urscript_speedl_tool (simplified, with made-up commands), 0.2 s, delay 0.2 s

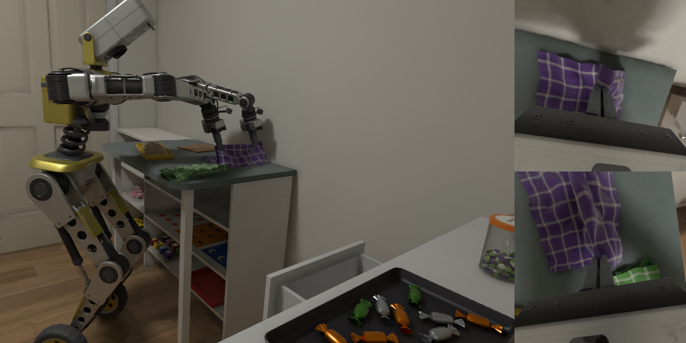R -146 251 1517, 29 93 22, 64 -2 -77, 3. L 6 253 1658, 24 95 18, 64 -2 -77, 2. Base. Camera 1142, 2 23 97, 100 -7 0

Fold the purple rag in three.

right: speedl(in_tool([0.000, -0.073, -0.003, -0.07, 0.14, 0.02]), a=5)
right: rq_move(244)
left: speedl(in_tool([0.002, -0.083, -0.006, -0.08, 0.06, 0.01]), a=5)
left: rq_move(246)
set_base([0.000, 0.000, 0.00])
